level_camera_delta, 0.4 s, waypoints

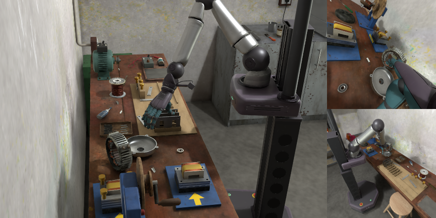R 7 860 1522, -1 100 -2, -58 -2 -82, 96, tips 15 -36 107, 21 130 107, 4 130 108, -13 131 104, -31 125 83. Base. Camera 994, 1 46 89, 100 -2 0

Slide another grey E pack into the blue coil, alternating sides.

R445498609482444508500t500500500i500500500m499500500r500500500l500499501 B500500500
